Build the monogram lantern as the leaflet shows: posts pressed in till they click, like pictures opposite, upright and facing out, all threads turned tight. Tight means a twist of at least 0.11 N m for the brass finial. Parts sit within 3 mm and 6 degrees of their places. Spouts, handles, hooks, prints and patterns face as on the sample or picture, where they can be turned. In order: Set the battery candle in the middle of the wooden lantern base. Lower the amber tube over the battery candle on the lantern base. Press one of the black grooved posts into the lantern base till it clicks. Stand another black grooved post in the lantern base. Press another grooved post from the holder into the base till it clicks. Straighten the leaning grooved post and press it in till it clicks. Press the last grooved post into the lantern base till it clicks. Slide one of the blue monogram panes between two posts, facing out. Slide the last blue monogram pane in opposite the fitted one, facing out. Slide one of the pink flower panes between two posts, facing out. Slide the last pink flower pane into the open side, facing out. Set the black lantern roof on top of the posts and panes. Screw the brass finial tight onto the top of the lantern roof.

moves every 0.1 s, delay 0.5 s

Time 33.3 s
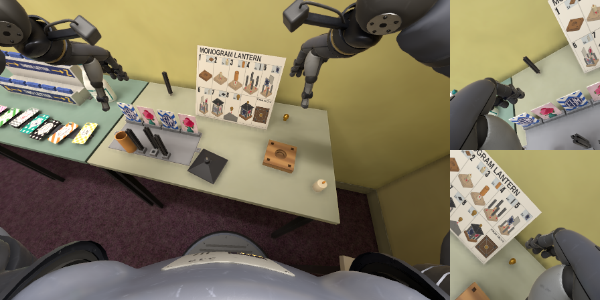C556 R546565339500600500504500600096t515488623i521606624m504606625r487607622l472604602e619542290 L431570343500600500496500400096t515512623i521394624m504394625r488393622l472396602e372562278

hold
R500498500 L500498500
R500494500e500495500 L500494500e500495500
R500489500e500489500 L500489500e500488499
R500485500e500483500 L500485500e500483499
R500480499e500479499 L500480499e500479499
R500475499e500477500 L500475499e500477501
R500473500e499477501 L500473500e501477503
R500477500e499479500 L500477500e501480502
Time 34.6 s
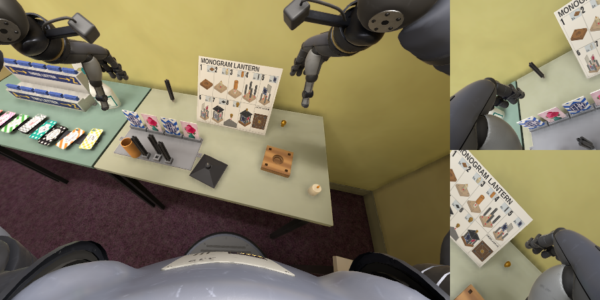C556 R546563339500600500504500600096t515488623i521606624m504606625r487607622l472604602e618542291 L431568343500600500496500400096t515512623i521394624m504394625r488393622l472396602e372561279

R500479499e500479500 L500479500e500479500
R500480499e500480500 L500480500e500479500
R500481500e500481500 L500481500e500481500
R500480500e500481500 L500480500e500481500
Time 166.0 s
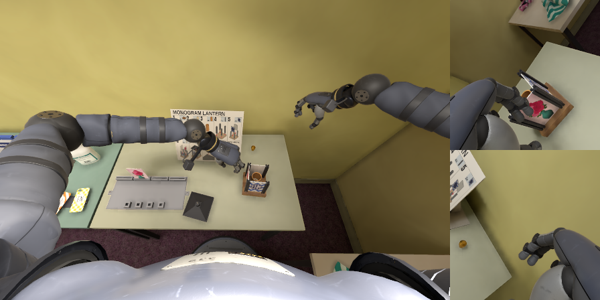C556 R576617361500600500453500589055t515512624i524582626m507582625r490540566l479539559e630554274 L503647328511599510407507537034t515478624i524429626m506429625r490460566l479461559e407574310

L448503504497519505500
L449503504498518505500
L449503503498518505500e495493498
L449503503498518505500e496493499
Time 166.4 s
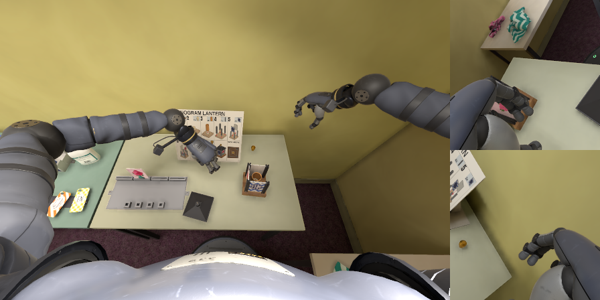C556 R576617361500600500453500589055t515512624i524582626m507582625r490540566l479539559e630554274 L481648329509600502421506561035t515478624i524429626m506429625r490460566l479461560e399574305

L449503503499518505500e496493499
L449503503499518506500e496493499
L449502503499518506500e496493499
L449502503500518505500
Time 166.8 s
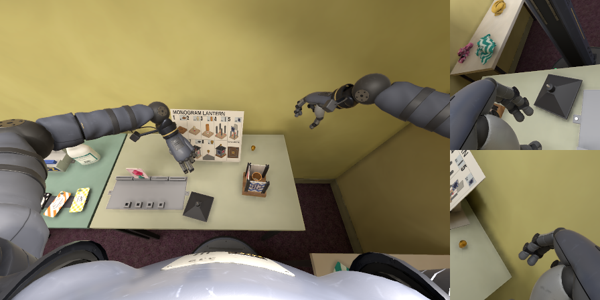C556 R576617361500600500453500589055t515512624i524582626m507582625r490540566l479539559e630554274 L458649331503600497440504580035t515478624i524429626m506429625r490460566l479461560e395572303

L450503503500518505500
L453505502500517505500
L457507502501516505500
L470509502501511504500
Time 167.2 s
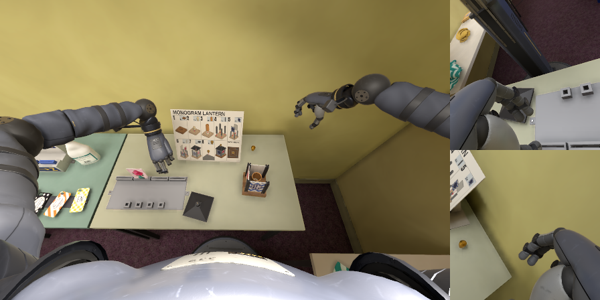C556 R576617361500600500454500589055t515512624i524582626m507582625r490540566l479539559e630554274 L433650332494600496467502594035t515478624i524429626m506429625r490460566l479461560e392568302

L483510501500506502500
L494507500500503501500
hold
hold
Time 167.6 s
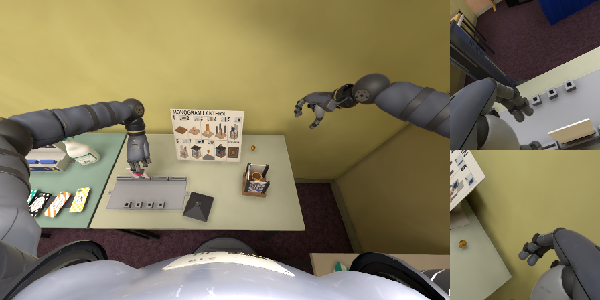C556 R576617361500600500453500589055t515512624i524582626m507582625r490540566l479539559e630554274 L414652333488599498490501600035t515478624i524429626m506429625r490460566l479461560e390567300

hold
L500504499t500496500i500506500m500504500
L500510499500499500500t500495500m500505500
L500515499i500507500m500505500e506505504
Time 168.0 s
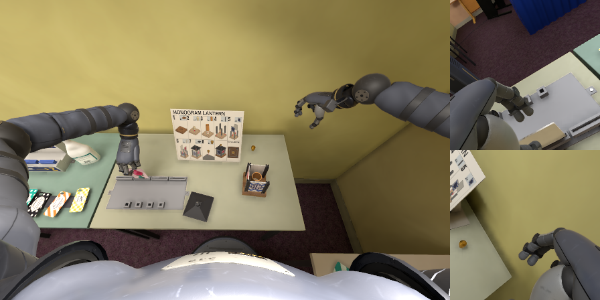C556 R576617361500600500453500589055t515512624i524582626m507582625r490540566l479539559e630554274 L404655334485599500502500600035t515478624i524429626m506429625r490460566l479461560e389568299

L500517500t500496500i500507499m500505500
L500515500t500496500i500507499m500505500
L500512499t500496500i500506500m500505500
L500507500501500500500t500496500i500504500m500505500
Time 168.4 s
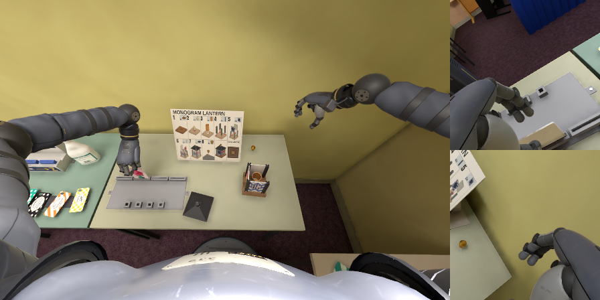C556 R576617361500600500453500589055t515512624i524582626m507582625r490540566l479539559e630554274 L404657334484599500502500600030t515476624i524432626m506431625r490460566l479461560e389568299

L500503500t500496500i500505500m500505500
Lt500496500i500505500m500505500
Lt500495500i500505500m500505500
Lt500495500i500504500m500505500
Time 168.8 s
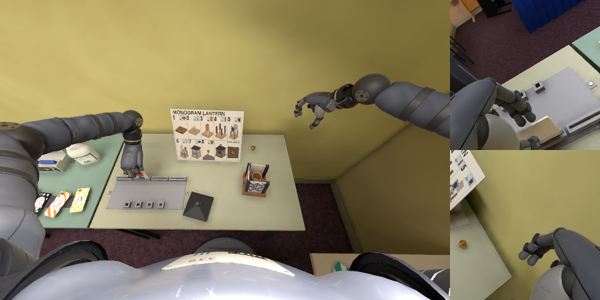C556 R576617361500600500454500589055t515512624i524582626m507582625r490540566l479539559e630554274 L404664334484599500501500600016t515470624i524441625m506438625r490460566l479461560e392572301

Lt500495500m500505500
Lt500495500i500501500
Lt500496499i499503499m500501499
Lt501491496i498506497m500503497r500500497l500499498
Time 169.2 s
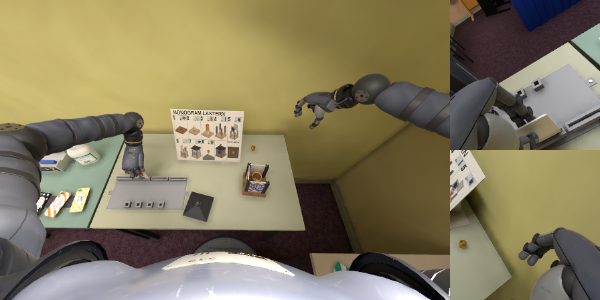C556 R576617361500600500453500589055t515512624i524582626m507582625r490540566l479539559e630554274 L405665334484599501501500600006t515466624i524446626m506444625r490460566l479461560e393572301

Lt501486494i498508496m500506496l501500497
L500499500i498507497r500500497l501499497
L500493500i498508497r500500497l501499497
L501484500r500500497
L504471500500499500500r500500497l500500498
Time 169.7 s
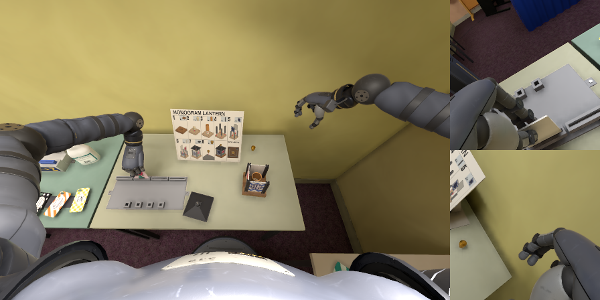C556 R576617361500600500453500589055t515512624i524582626m507582625r490540566l479539559e630554274 L404665334484599501501500600000t515463625i524448626m506448626r490460566l479461560e393572301

L509462499500497500500r500500497l500500498
L525467498499492500500e496485500
L541478498499487500500r500499498l500499498e506492508
L550485498499485500500
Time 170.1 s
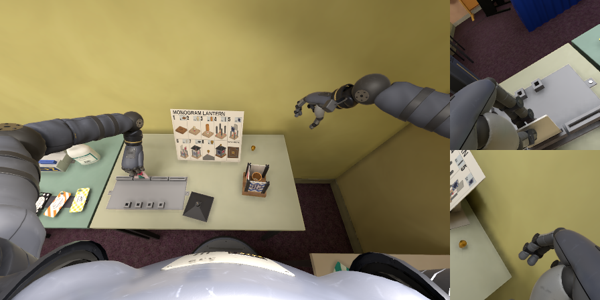C556 R576617361500600500453500589055t515512624i524582626m507582625r490540566l479539559e630554274 L404664334484599500501500600000t515461624i524449625m507449625r490460562l479460556e392572300

L552488498499484500500
L551490497499484500500r499499499l500499499
L550490497499484499500e513502510
L551490497500484499500e513500510
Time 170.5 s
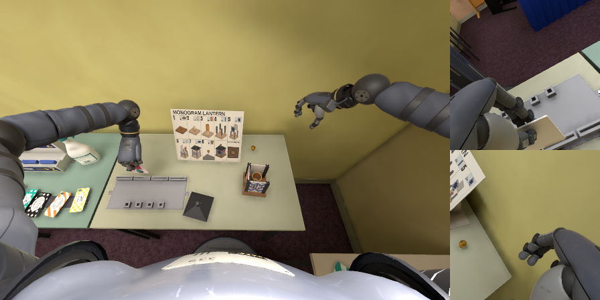C556 R576617361500600500453500589055t515512624i524582626m507582625r490540566l479539559e630554274 L410650333484599500495500600000t515461624i524450625m507448625r490460559l479460553e389565299

L552490498500484499500r500499499e513502509
L551490498499484499500e514503509
L551490497499483499500e514501509
L551489497500483499500e514500509
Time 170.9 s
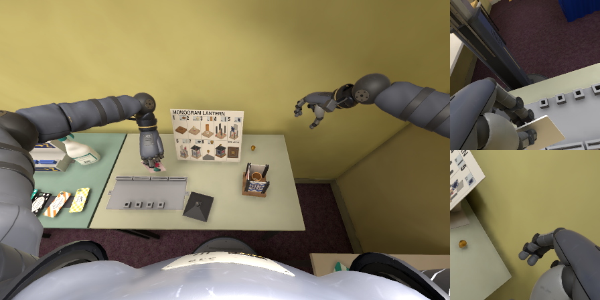C556 R576617361500600500453500589055t515512624i524582626m507582625r490540566l479539559e630554274 L435644332485599494469501595000t515461624i524450625m507448625r490459557l478458552e395566305

L550489497500484499500e515501509
L550490497500484499500e516501509
L551490498500484499500e516501508
L551489498500484499500e520500510
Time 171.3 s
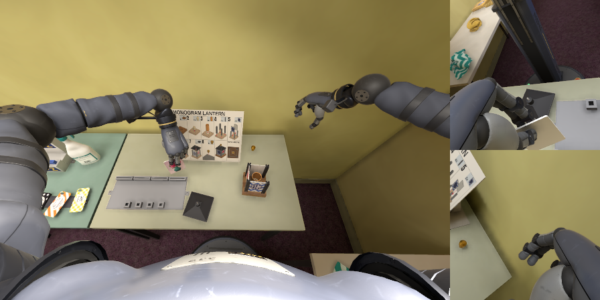C556 R576617361500600500454500589055t515512624i524582626m507582625r490540566l479539559e630554274 L455640331487599490449502586000t515461624i524450625m507448625r490458556l478458551e400566308

L550489497500484499500e521499510
L550490497500484499500t502487495r500499499e521499509
L550491497500484499500e523498509
L551493497500484499500e524499508
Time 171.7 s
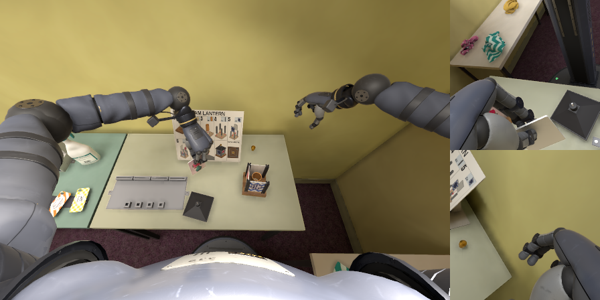C556 R576617361500600500453500589055t515512624i524582626m507582625r490540566l479539559e630554274 L481635329491599487427503569000t515461624i524450625m507448625r490458556l478458551e409567313

L551495497500484499500e526497508
L551497497500483499500e529496508
L551499497500483499500e531495507
L548502497501485499500e531496505
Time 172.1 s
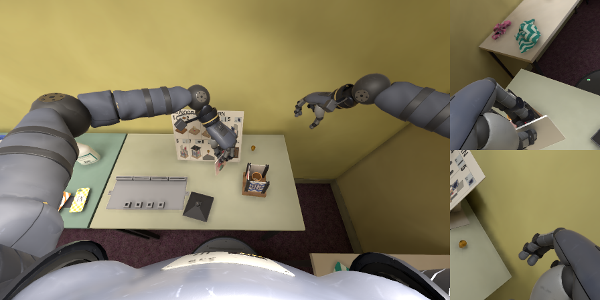C556 R576617361500600500453500589055t515512624i524582626m507582625r490540566l479539559e630554274 L504630328495599484413504549000t515461624i524450625m507448625r490457556l478458551e419566317

L543504498501486499500e531496504
L530507499501490499500e523498502
L516508499501494499500e515501501
L506506500
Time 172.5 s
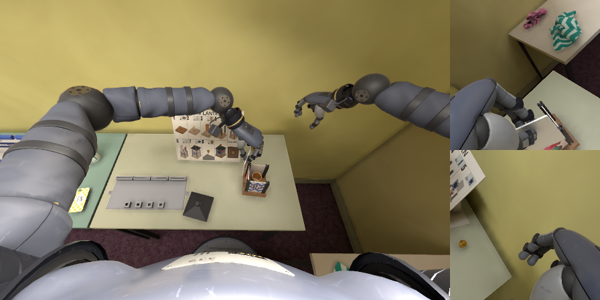C556 R576617361500600500453500589055t515512624i524582626m507582625r490540566l479539559e630554274 L524628326500599483404504529000t515461624i524450625m507448625r490457556l478458551e429565320

hold
hold
hold
L500501500499499500500
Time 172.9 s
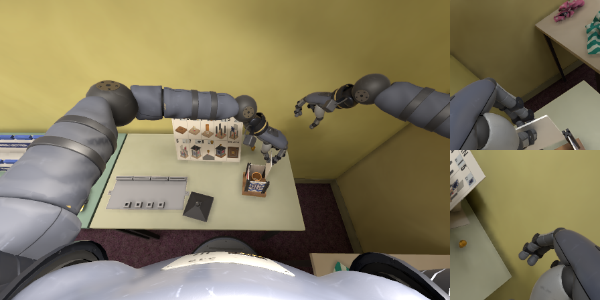C556 R576617361500600500453500589055t515512624i524582626m507582625r490540566l479539559e630554274 L542630325504599484401505509000t515461624i524450625m507448625r490457556l478458551e442563322

L500503500499498501500
L499505500
L499505500
L499507500t503487495
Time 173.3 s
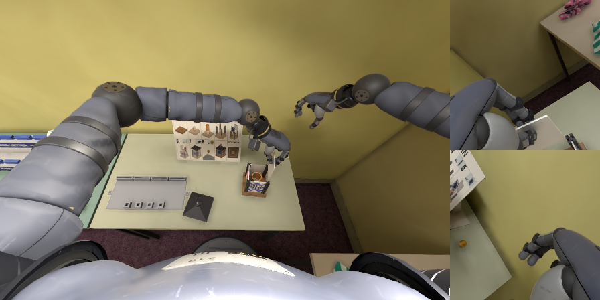C556 R576617361500600500453500589055t515512624i524582626m507582625r490540566l479539559e630554274 L544631325505599484400506507000t515461624i524450625m507448625r490457556l478458551e443564322

L500507500
hold
hold
hold
